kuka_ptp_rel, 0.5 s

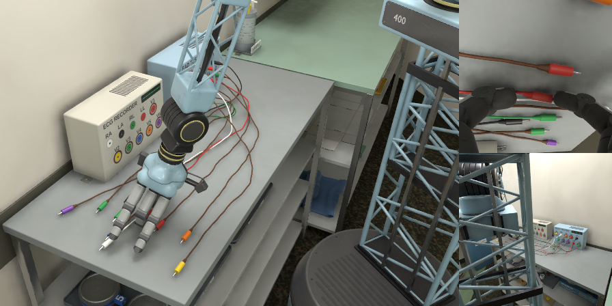R joints 4 70 -7 94 -5 -2 -43, 779 -143 10, 29 -14 -95, 71 69 12, 46, tips 0 -36 158, 30 125 157, 0 33 161, -30 124 157. Torso joints 756. Base. Camera 1052 678 790, -42 -70 -57, -87 49 4

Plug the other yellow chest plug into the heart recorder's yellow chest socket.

PTP_REL {A1 2.31, A2 -4.00, A3 2.84, A4 2.62, A5 -4.77, A6 1.44, A7 -4.08}
GRIP(27.2)
SET_thumb({thumb_x 0.0, thumb_y 9.4, thumb_z -0.4})
SET_middle({middle_x 0.0, middle_y -11.6, middle_z 0.5})
